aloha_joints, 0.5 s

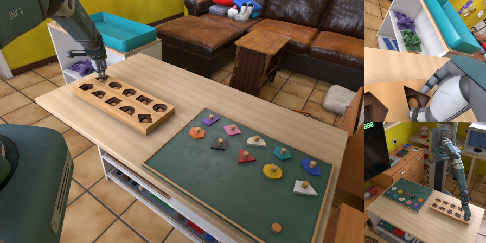R joints 6 83 47 13 0, 808 -68 50, 0 0 -100, 99 -11 0, 17, tips 15 24 124, 15 69 126, 6 44 73. Torso joints 729. Base. Camera -133 -208 559, 74 -18 -64, -20 -98 5
[0.111, 1.445, 0.826, 0.223, 0.000, 0.18, 0.015, 0.024, 0.124, 0.015, 0.069, 0.126, 0.006, 0.044, 0.073, 0.729, 0.000, 0.000, 0.000]

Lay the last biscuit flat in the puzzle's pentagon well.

[0.125, 1.353, 0.973, 0.168, 0.003, 0.18, 0.015, 0.024, 0.124, 0.015, 0.070, 0.126, 0.006, 0.044, 0.074, 0.729, 0.000, 0.000, 0.000]
